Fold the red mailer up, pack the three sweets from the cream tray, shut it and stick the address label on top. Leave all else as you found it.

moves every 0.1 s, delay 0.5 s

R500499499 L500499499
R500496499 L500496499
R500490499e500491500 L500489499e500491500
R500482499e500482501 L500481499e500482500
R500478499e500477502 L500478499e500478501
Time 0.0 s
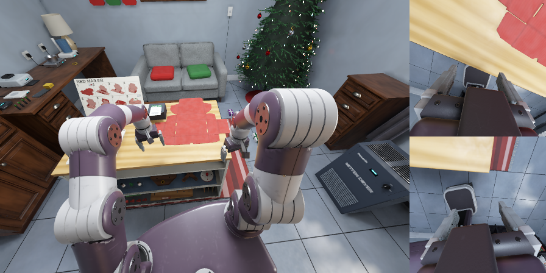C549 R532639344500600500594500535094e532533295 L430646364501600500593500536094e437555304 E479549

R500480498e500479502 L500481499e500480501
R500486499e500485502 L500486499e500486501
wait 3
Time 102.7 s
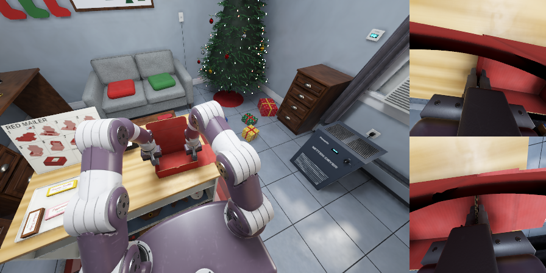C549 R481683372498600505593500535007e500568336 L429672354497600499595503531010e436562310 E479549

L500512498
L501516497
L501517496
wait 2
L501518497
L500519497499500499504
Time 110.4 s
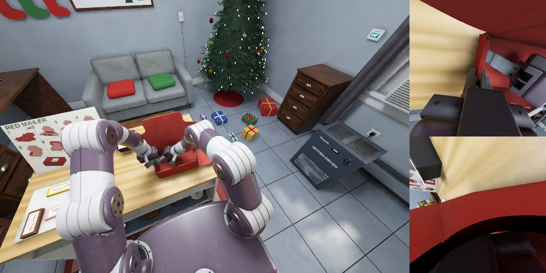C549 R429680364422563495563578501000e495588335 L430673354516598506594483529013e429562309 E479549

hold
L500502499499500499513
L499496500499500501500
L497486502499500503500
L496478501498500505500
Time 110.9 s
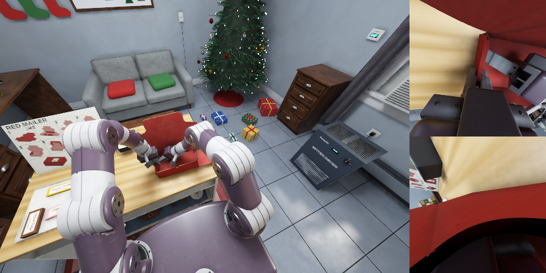C549 R428681365421561495561579501000e495590336 L430673354516599506594483529013e429562309 E479549

L497476501498500505500
L498478501498500505494
L500487501499500504500
L501498501499500502480
L501507501
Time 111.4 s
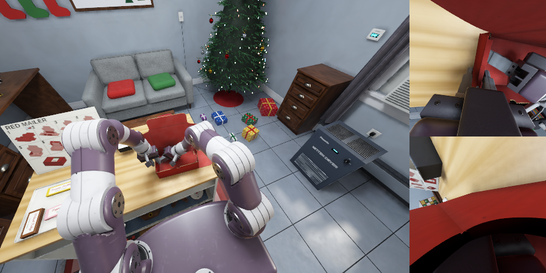C549 R428681364421560494560580501000e495590336 L429671354513599504595486529026e430561308 E479549

L500512500
L499513499
L499512498
L499513497
hold
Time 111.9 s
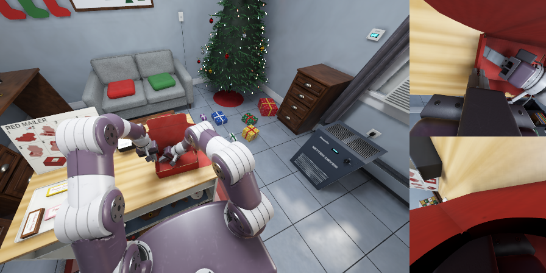C549 R428681364421561494561580501000e495590336 L429662354505600502595494529000e433556305 E479549

hold
hold
hold
hold
L500516497
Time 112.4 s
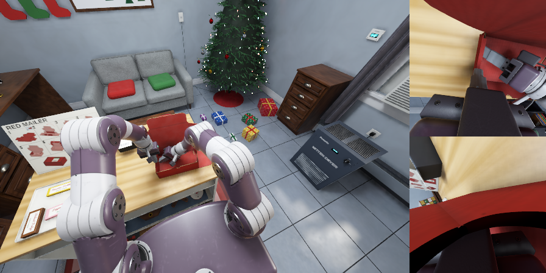C549 R428681365421561495561579502000e495590336 L429665355505600502595494529000e433558307 E479549

L500519497
hold
hold
hold
hold
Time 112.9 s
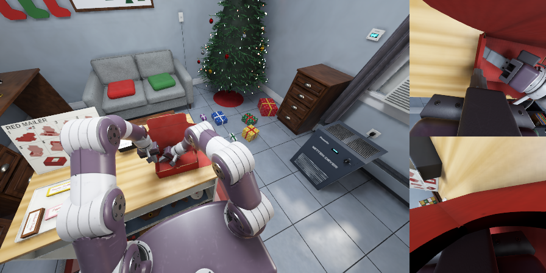C549 R428681365421561495561579502000e495590336 L430665355505600502595494529000e433558307 E479549

hold
hold
L500520496497500506500
L500521497496500511500
L500521497497500508500
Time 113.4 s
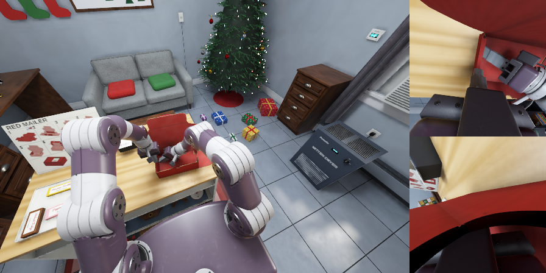C549 R428682365421561495561579502000e495590336 L430665355505600502595494529000e433558307 E479549

hold
hold
hold
hold
hold
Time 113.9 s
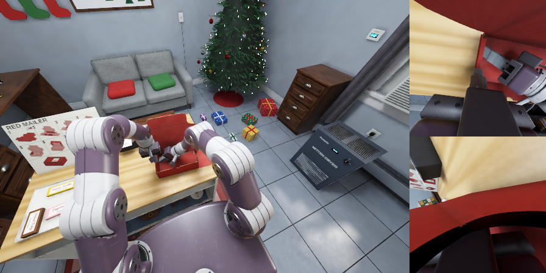C549 R428682365421561495561579502000e495590336 L430665355497600500596502529000e435558308 E479549

hold
hold
hold
hold
hold
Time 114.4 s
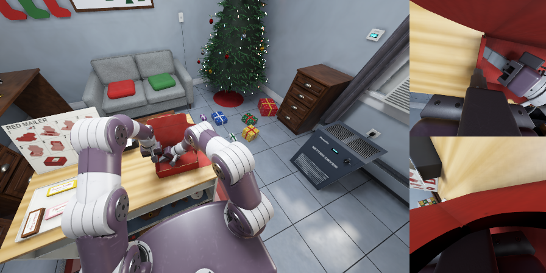C549 R428682365421561496561579502000e495590336 L430666355495600499595505529000e436559309 E479549

R503500500 L500506498
R509489502 L500493499
R522475505500500497500 L502488500502500493500
R533465505503498495500 L504487501504500488500
R541465501505496495500 L505492500504500487500
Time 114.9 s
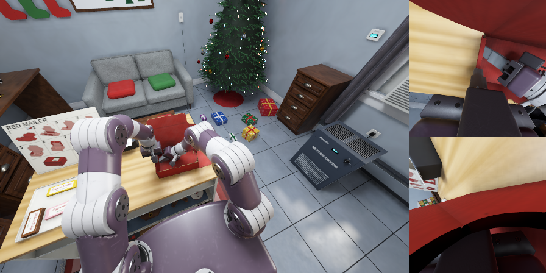C549 R428682365421561496561579502000e495590336 L430666355495600499595505529000e436558309 E479549

R545469500506495497500 L506497501504500489500
R547474499506494498500 L507500501503500491500
R548477499506494498500 L509501502503500491500
R549482501505495498500 L522508507504500488500
R551487505503496498510 L535516513505500486500
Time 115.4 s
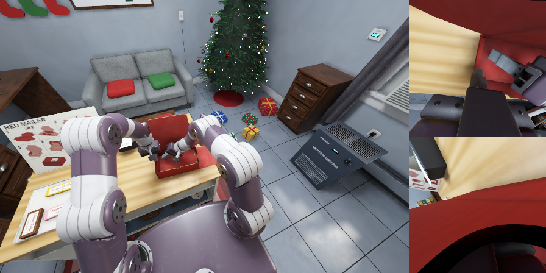C549 R437673365424564495564577504000e501579333 L431662354504600501596496529000e436555304 E479549

R552494509502497498506 L542523515505500485500
R552499513501498498500 L542526514504500486500
R552502514500499497505 L537529512504500489500
R552504514500499497507 L531530509504500492500
R551508514 L521526506503500494500
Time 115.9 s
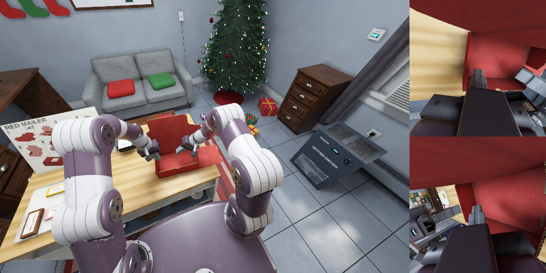C549 R461659366426568497566573518000e516565329 L437662356523597507593476528000e432557305 E479549

R550513514500500499503 L511521503
R547519513502500499500 L504515500
R546524512505500500503 L502510498
R545527512507500500500 L501508497
R545529512508500500503 L502511496
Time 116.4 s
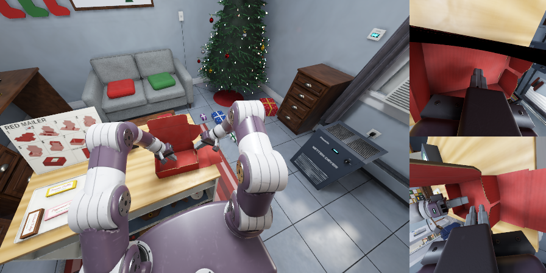C549 R488658373429570496568570521008e530564332 L457676363542590512586456526000e436569313 E479549

R542530512507500499500
R537531511506501499503
R524532507
R513531503501500499500
R505519500
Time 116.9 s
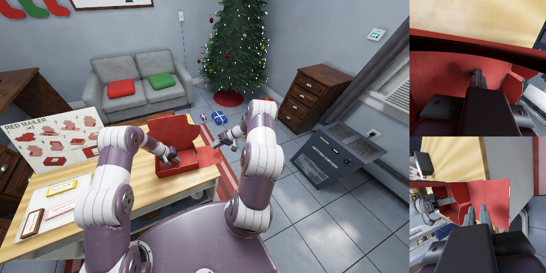C549 R514670381428570501567569526017e549574344 L459683364545588515585453525000e436575317 E479549

R502507499
R500500499500501499500
hold
hold
R493506490493503500500 L502511496
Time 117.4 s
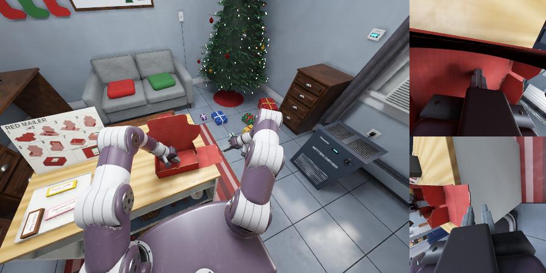C549 R528686385428570505567567530020e557588348 L459683364545588515585453525000e436575317 E479549

R487510482487505500500 L502513496
R483499484490504500500
R483482491496501500500
R484468495
R480463494 L503513496
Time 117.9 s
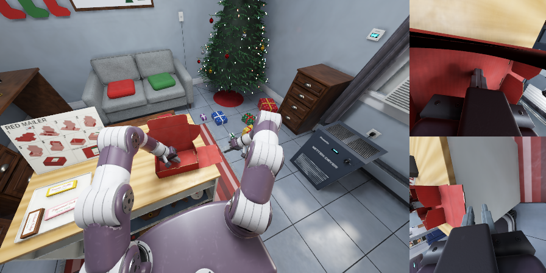C549 R528686386429570505568567530020e557587348 L459683364545588515585453525000e436575317 E479549

R479461496
R476462495
R470467494
R466473492
R463481491
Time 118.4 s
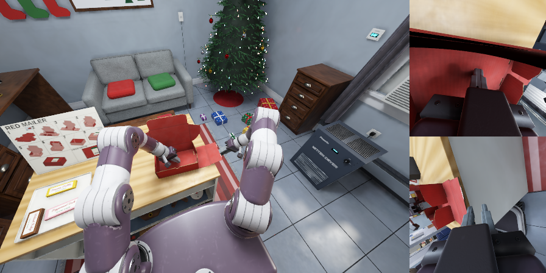C549 R521682379429571500569570518020e552581348 L459683365545588515585453525000e435575317 E479549

R463488491
R466495492
R470499492
R478502494500500500500
R484503496
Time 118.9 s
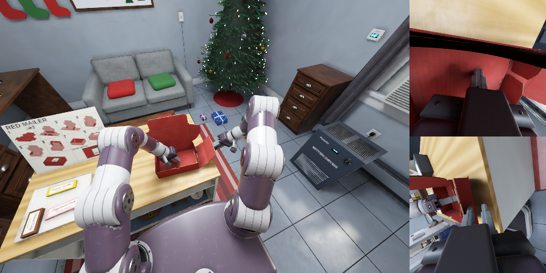C549 R508664376430571500570569518020e542565341 L459683365545588515584453525000e436575317 E479549

R492502498
hold
hold
hold
hold
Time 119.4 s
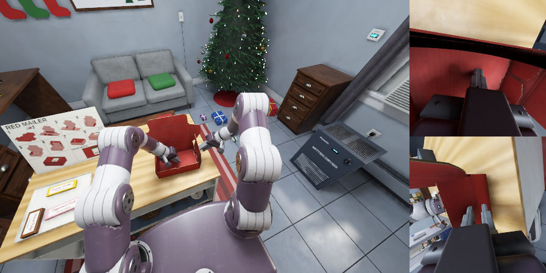C549 R492661372429571500570569518020e532561338 L459683365545588515584452525000e436575317 E479549

hold
R499500501
R499501502
hold
R499500501
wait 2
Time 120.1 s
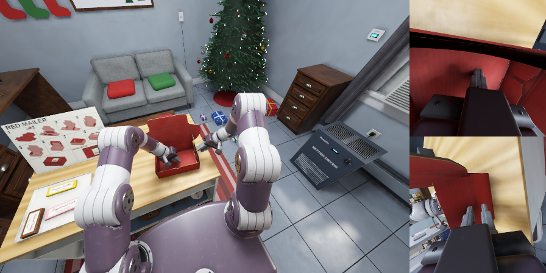C549 R490662371429571500570570518020e531561338 L459683365545588515584453525000e436575317 E479549

R496504500
R493507499500500500506
R491509498
R491509498500500500506
R492511498
R492511498500500499503
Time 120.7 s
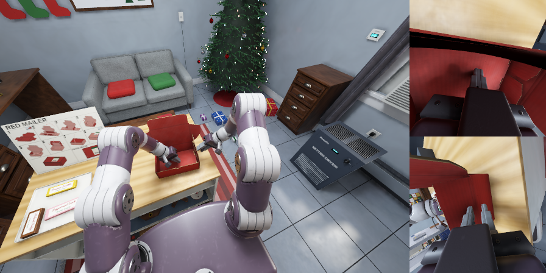C549 R489662372429571500570570518020e531562338 L459683365545588515584453525000e436575317 E479549

R492514498
R493514498500500499497
R495513499
R498512499
R499511499
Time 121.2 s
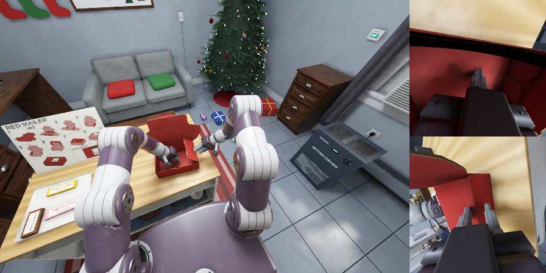C549 R486665372429570500569570518035e529564340 L459683365545588515585453525000e436576318 E479549

hold
hold
hold
hold
hold
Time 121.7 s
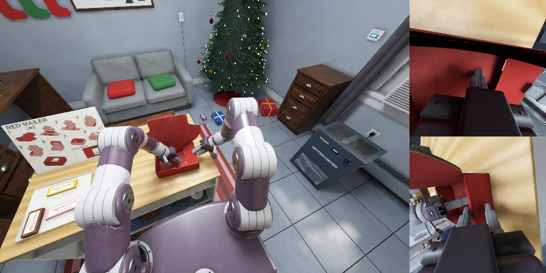C549 R484670371428569499568571518034e528568342 L459683365545588515584452525000e436576318 E479549

R501505500501500493500 L502512497
R502505500502500488493 L502511498
R502505500502499486500
R503506500501499486495
R503505500500499487500
R503506500500499487495
R503505500500498484500
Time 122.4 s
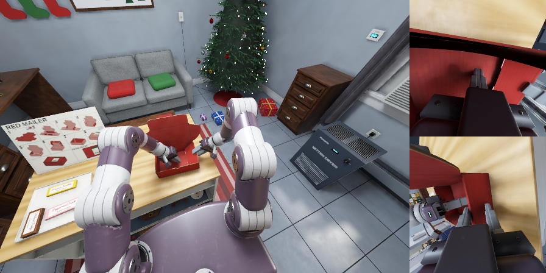C549 R484670371430571500570569519034e527567342 L459683365545588515584452525000e436576318 E479549

R504504501500498480490
R504502501500499479500
R505503502500499479492
R505503502500499479500
R504503502501500480493
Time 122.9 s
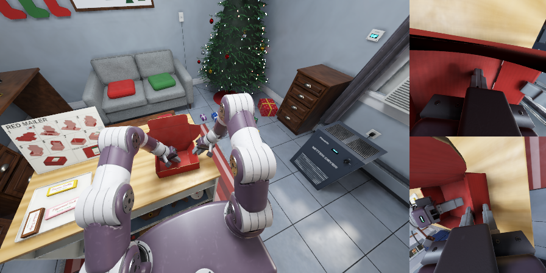C549 R484669371446584501582553522024e522561338 L460683365545588515584452525000e437576318 E479549

R504504502501500482493
R503505502500500484494
R503505502500501490500
hold
hold
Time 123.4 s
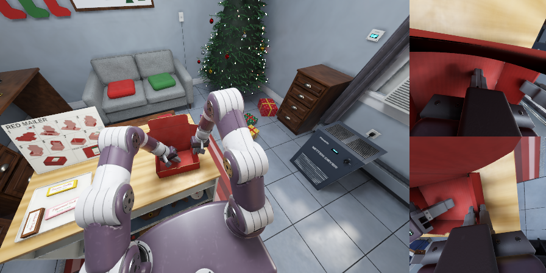C549 R485669371478598499594521525013e512556335 L460683365546588515584452525000e437576318 E479549

hold
hold
hold
R502504501 L500501499
R501503501 L502493501499499500500
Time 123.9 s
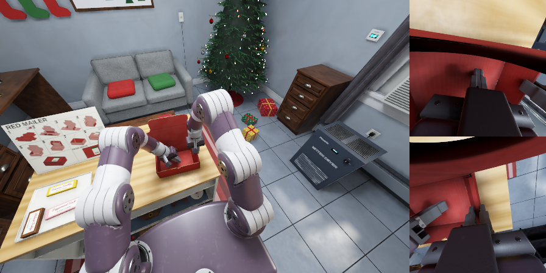C549 R485668371498600500597502526012e505557334 L460683365546588515584452525000e437576318 E479549

R501503500 L513491510502497494500
L525492519506494489500
L524497517506494489500
L518499512505494490500
R501503498499500500500 L513500509504495491500
R501503498498500502500 L513499509504495490500
R499503497498501505500 L515500510504495488500
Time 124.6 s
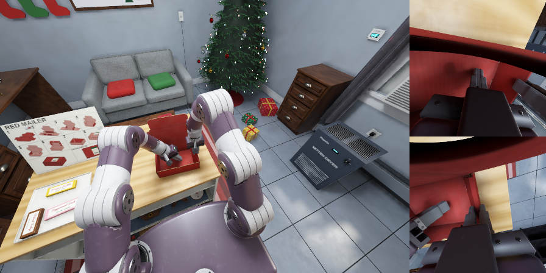C549 R485668370498600500597502525012e505556332 L464680367550585518580447527000e437575316 E479549

R498503497497501507500 L516501511505495486500
R497503497498500506500 L516501508504496488500
R497504498498500504500 L515499506503498492500
L515498504
L517500503500501498500
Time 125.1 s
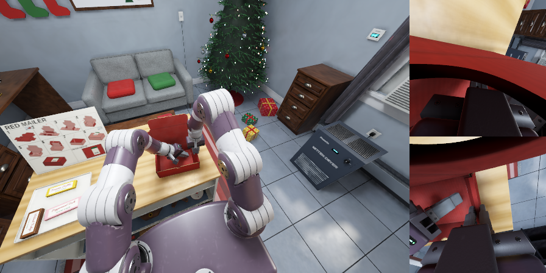C549 R485668370496600499597504525012e506556332 L473680374562573529567432530000e439580318 E479549

L516502503
L513503502
R495503498500498502495
R495503498500498502495
R496503497500498502495
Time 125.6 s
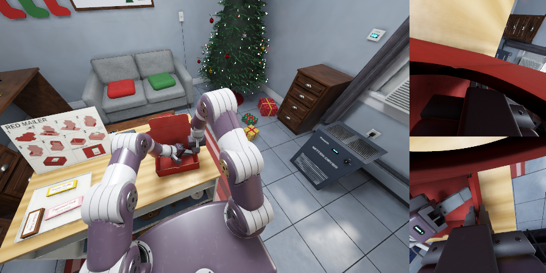C549 R485668370490599497597511523011e508557334 L479680378570562535555422529000e440586320 E479549

hold
hold
R497503498 L503506500
R498502499499498503500 L503510500
L503513500
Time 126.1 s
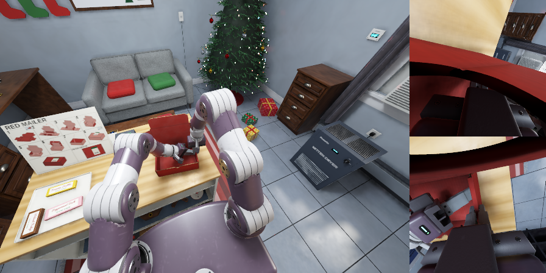C549 R484668370491600498597510523009e507557333 L481680378571561535554421529000e440586320 E479549

R499501500499498503517 L503512500
R499499500500498501500 L504509500
R500494500501499499500
R501484500501499496500 L503508499
R501478500501500494494
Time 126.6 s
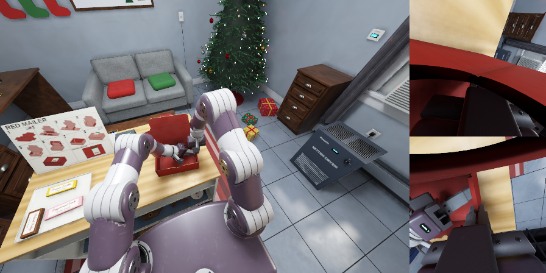C549 R485668371491600498597510523009e508557334 L481682378571561535554421528000e440588321 E479549

R499485500501500493500
R497497499501500494480
R498507500501500495500
R500512500501500497500
R502515498
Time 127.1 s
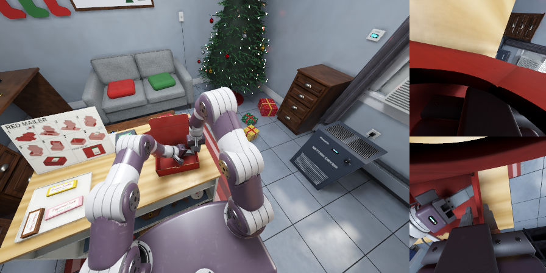C549 R485664371494600499597506525025e507555332 L481682379571561535554420528000e440589321 E479549

R502514497
R502514497
L503507499499500501500
hold
hold
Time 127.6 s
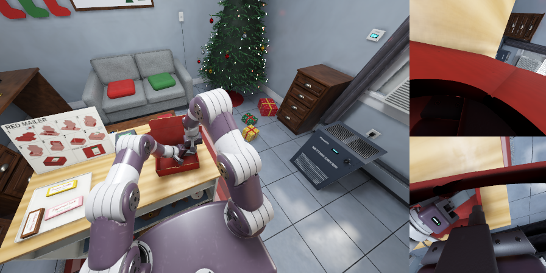C549 R484665370503600501597497525000e504555331 L481682379571560536554420528000e440589321 E479549

hold
R501502499 L499499498
R502492499 L494490496
R511483498499499502500 L481476491498501506500
R523477496500499503524 L469465484498503511500
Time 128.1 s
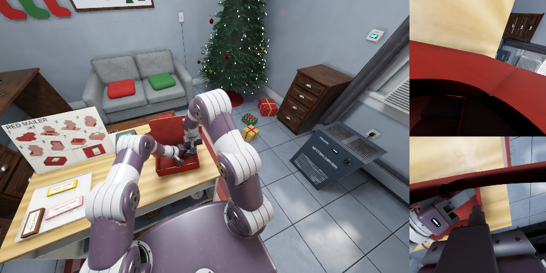C549 R483665371503600502597496525000e503556332 L481682379571560536554420527000e440589322 E479549

R532479495500499503500 L465464477498507514500
R537484498499498501533 L465469473498510514510
R539488501499497500500 L464473471498512515507
R536490502500497499517 L463475470499513515506
R523494500 L461479468499514515500
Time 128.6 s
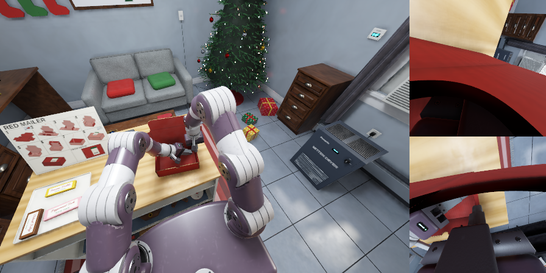C549 R488660369501600501597499526010e508551327 L474674374567566534560425528000e437578316 E479549

R509497498 L458483467498513516504
L453490468497513516500
R499500499500500500500 L449495468497512516505
L448498468497512516500
L449499468498512516506
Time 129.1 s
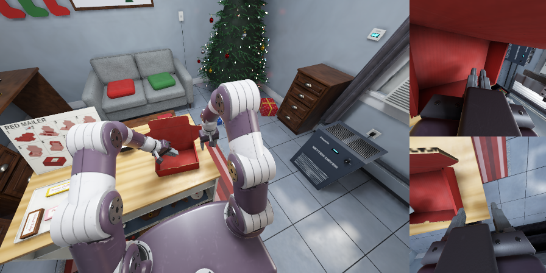C549 R505654369500600500596500530060e518545324 L454660360553582521581444514009e431559304 E479549

R501499499 L450501467498512514500
L451502466498511513505
L451502464498511511500
L453503463499511510506
L462503467499510508500
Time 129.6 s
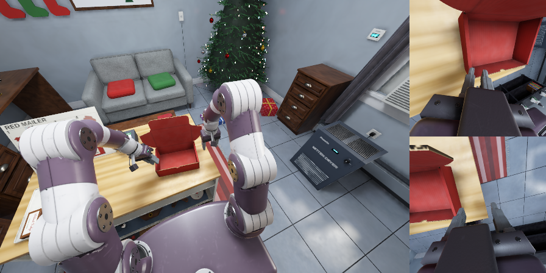C549 R505654369500600500596500530060e519545324 L432657346534593510594466498024e427552297 E479549

L472503473499508505500
L476503477499506504500
L475503477499506504505
L469504469499509504500
L462506461500511504505
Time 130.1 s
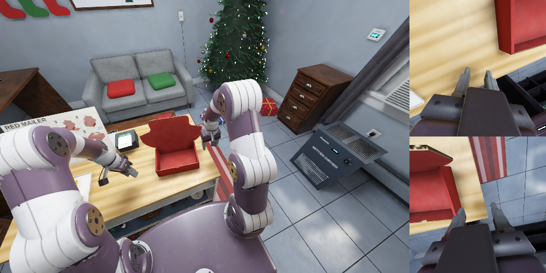C549 R506654369500600500596500530060e519545324 L405659327517598504596484478035e418548287 E479549

L459507457500511504500
L458506457499511504505
L458506457499512504500
L458507457499512504505
L458507457499512504500
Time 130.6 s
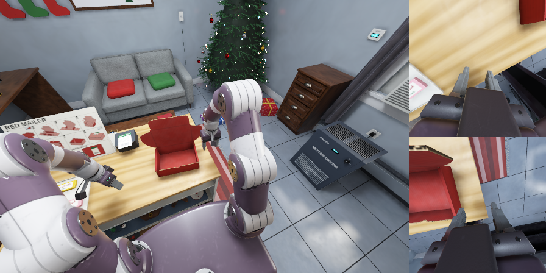C549 R506654369500600500596500530060e519545324 L392661315513599502593489466045e413548283 E479549

L459506457499511504505
L459506457499511505500
L458506457499512505510
L458506457499512504500
L461506460499511504500
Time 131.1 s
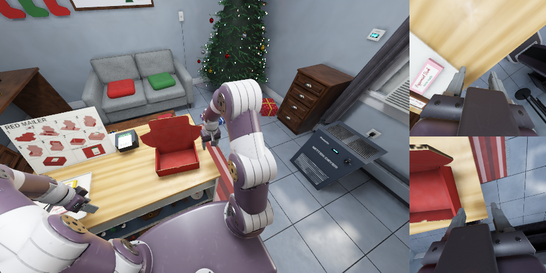C549 R506654369500600500596500530060e519545325 L370665293508600501585494447055e401551273 E479549

L476503474
L491500489
hold
L501498499500501501500
hold
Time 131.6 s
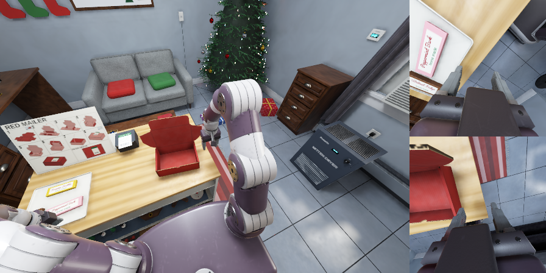C549 R506654369500600500596500530060e519545325 L346669270502600500571499430070e388557260 E479549

hold
hold
L501499500
R502499499 L501499501
R503499499
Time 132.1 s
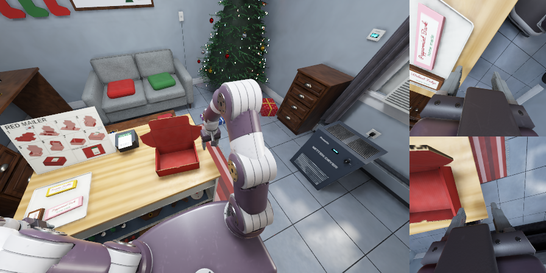C549 R506654369500600500596500530060e519545325 L344669268500600500569500428070e387558258 E479549

L501498500
hold
hold
hold
B499503496
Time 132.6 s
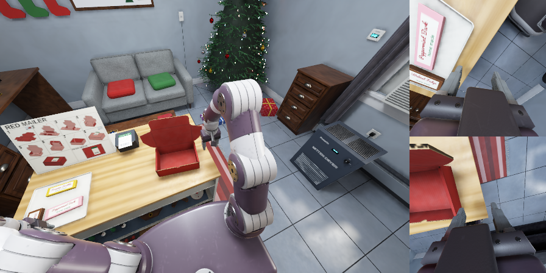C549 R506654369500600500596500530060e519545325 L344669268500600500569500428070e387558258 E479549

B498511483
B495523465
B493534449
B492541439
B493544435
B493543436
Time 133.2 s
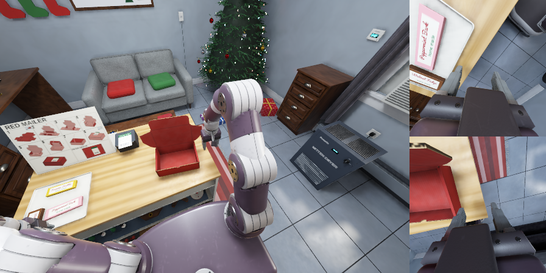C549 R506654369500600500596500530060e519545323 L344669268500600500569500428070e386558259 E479549

B493537444
B494527458
B497515476
hold
hold
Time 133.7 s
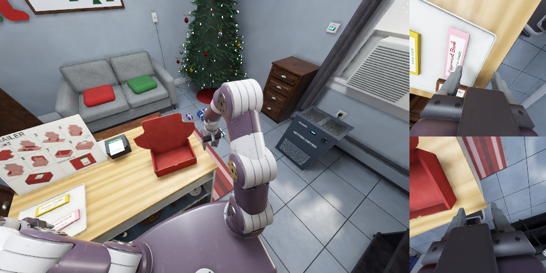C549 R506653370500600500596500530060e519545325 L344669268500600500569500428070e387558259 E479549

hold
hold
hold
E508500
E532502
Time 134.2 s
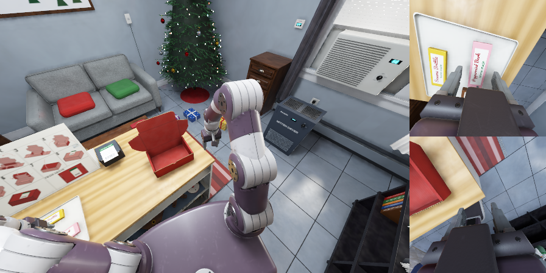C549 R507653370500600500596500530060e520545325 L345669269500600500569500428070e388558259 E479549

R502500500 E565504
E598505
E618506
E620506
E603506
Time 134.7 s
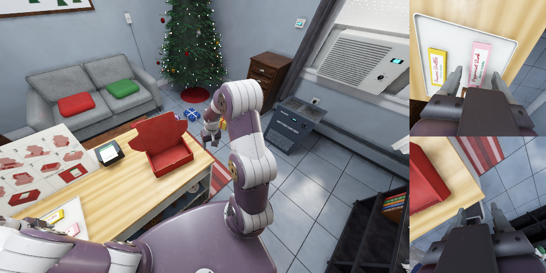C549 R508653369500600500596500528060e521545324 L344669271500600500568500427070e388558260 E480549

E571504
hold
hold
hold
hold
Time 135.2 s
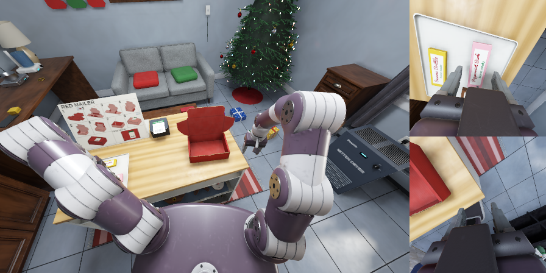C550 R567653351500600500598500482060e558545305 L376669336500600500528500404070e410558307 E506551

hold
hold
L497506498
L492514496500499500497
L490518496
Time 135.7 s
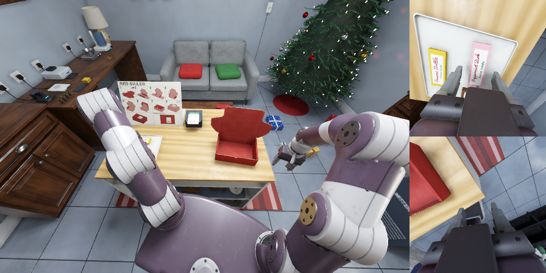C551 R593653331500600500591500459060e573545289 L404669363500600500504500400070e430557327 E521552

L490519496500499500500
L494521497
L499522498
L501514499
L501505499
L500499499501500501497
